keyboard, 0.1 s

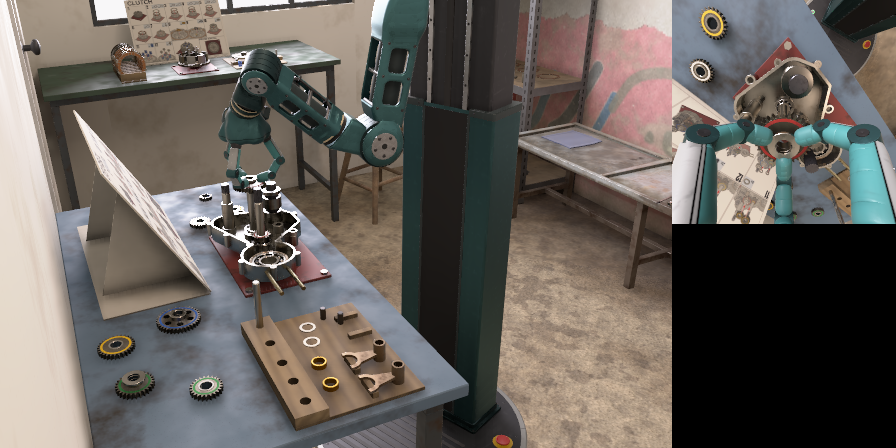R -186 507 1262, 0 100 0, 65 -1 -76, 28, tips 0 -23 135, 19 11 135, -19 11 135. Base. Camera 1451, -1 43 90, 100 3 0

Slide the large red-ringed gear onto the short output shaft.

> x15 middle 0 1 2
